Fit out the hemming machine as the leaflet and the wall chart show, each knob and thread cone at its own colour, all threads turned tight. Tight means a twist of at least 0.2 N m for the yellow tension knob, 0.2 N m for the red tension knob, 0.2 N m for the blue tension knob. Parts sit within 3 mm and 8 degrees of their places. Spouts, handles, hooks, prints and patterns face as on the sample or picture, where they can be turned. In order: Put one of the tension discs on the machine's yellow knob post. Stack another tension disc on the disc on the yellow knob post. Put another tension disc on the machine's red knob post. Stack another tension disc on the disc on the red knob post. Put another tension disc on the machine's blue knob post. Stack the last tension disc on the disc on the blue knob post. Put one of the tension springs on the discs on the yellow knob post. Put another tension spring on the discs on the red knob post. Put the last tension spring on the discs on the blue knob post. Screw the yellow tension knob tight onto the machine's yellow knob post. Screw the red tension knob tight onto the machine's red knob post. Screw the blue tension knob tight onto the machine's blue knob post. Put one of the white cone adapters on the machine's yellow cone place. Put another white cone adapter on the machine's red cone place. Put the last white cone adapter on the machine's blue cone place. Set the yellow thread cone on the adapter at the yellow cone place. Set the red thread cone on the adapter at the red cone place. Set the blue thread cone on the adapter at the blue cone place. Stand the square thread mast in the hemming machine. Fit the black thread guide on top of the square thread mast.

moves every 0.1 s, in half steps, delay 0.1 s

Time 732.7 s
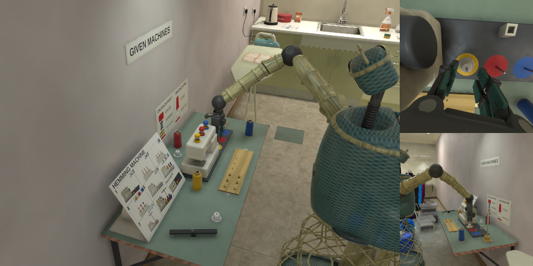C533 R527775670500600500553500585043e625649684

R520494491
R541488480
R562488462e549484512
R572492445e548484510
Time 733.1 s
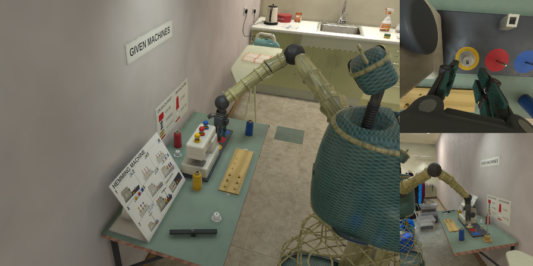C533 R535774665499600500553500585043e632646686

R564498425e526478500
R545500407499500498508e496472486
R525502396499500498500e470472476
R511502393e454474470
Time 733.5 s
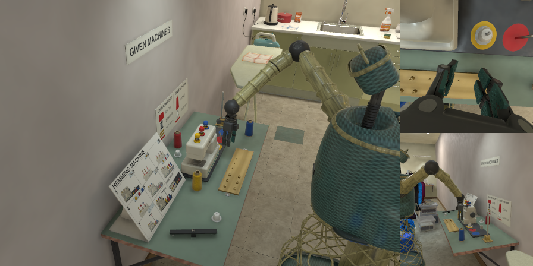C533 R546774647500600500553500585051e632640683

R502502393e442476462
R497502390e436476458
R490500391e432480453
R487500393e428482448
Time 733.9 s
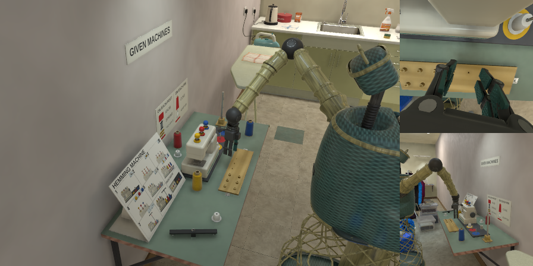C533 R545774624500600501553500585051e619635674

R482498392e427484446
R480500393e427486442
R479500396e428490437
R477500395e429492437
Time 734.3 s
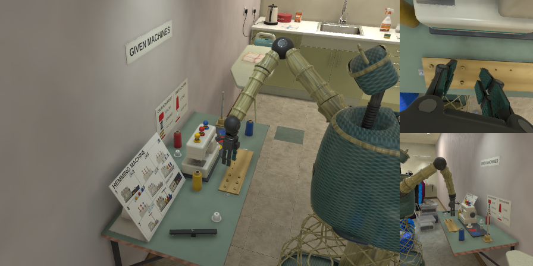C533 R541774601500600501553499585051e602631660

R475500395e430496434
R475502395498496501500e433498431
R475504395498492501500e438500431
R475502395498490501500e440508430
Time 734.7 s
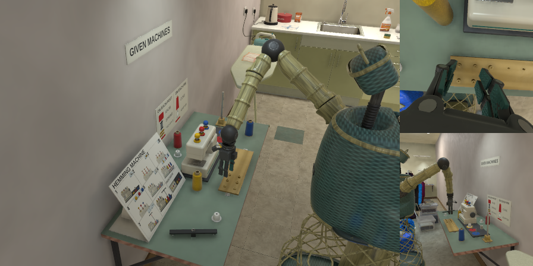C533 R535774578500600500551500586051e587631645

R475504395500488500500e440512432
R473506396498486501500e441514429
R474510398498486501500e446516430
R474510398498486501500e448520429
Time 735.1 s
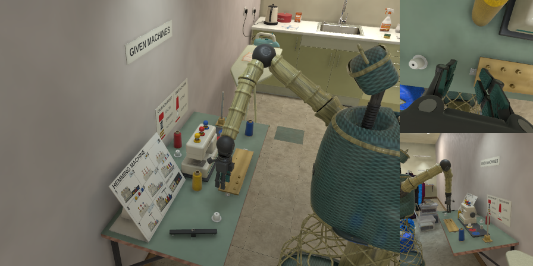C533 R529776555500600500542500591051e574633629

R476514397500488500500e449526426
R476518399500488500500e450528424
R480528402498492501500e454530422
R483532409e459530424
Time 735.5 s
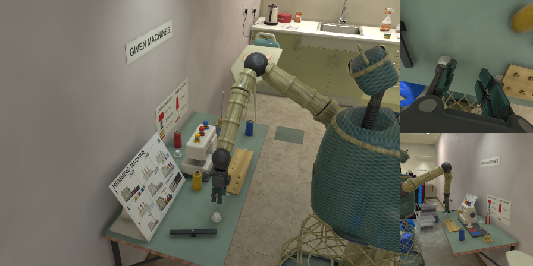C533 R524780534500600500534500594051e563639612

R490532430e468530440
R494526455
R499514478
R501504493
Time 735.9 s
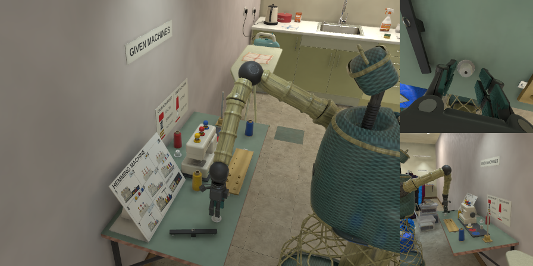C533 R523786522500600500534500594051e558644602

hold
hold
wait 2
R501500502
hold
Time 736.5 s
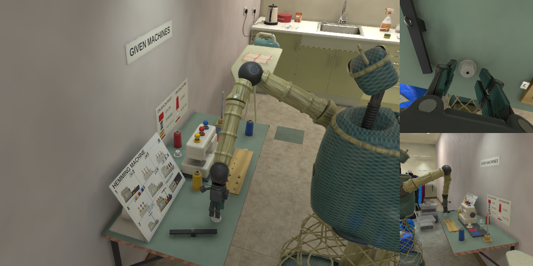C533 R523786522500600500534500594051e558644602

R501500502
hold
hold
hold
R503516501
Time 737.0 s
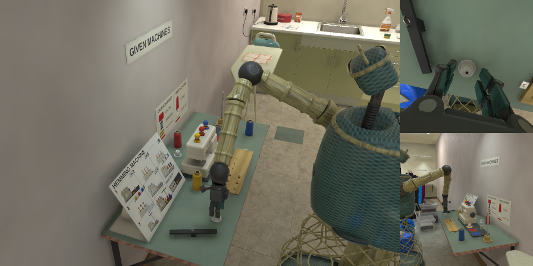C533 R523786523500600500534500594051e558644602

R503532503
R503540501e486526493
R500536500
R500526500
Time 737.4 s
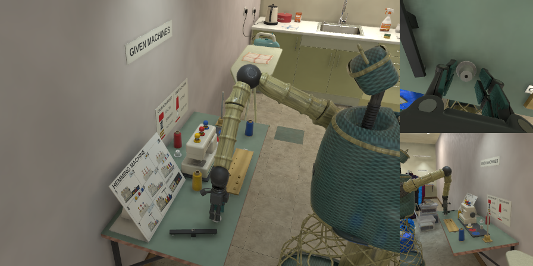C533 R524793523500600500534500594051e556648600

R500512500
hold
R500500500
R500500500502500499460
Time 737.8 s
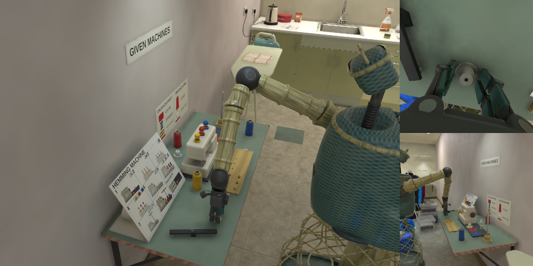C533 R523795523500600500534500594051e555649600

R500500500502500499460
R499500498500500500460
R500500500500500500465
R501498502
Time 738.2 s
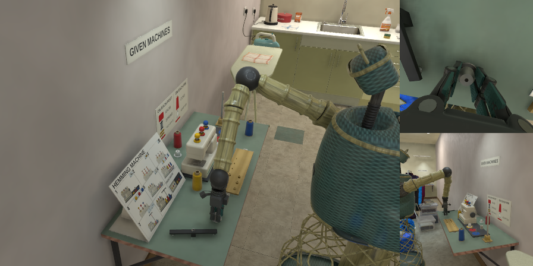C533 R523795523500600500534500594030e555649599

R502484510
R504472524
R507470556e524480555
R510478585e532482580
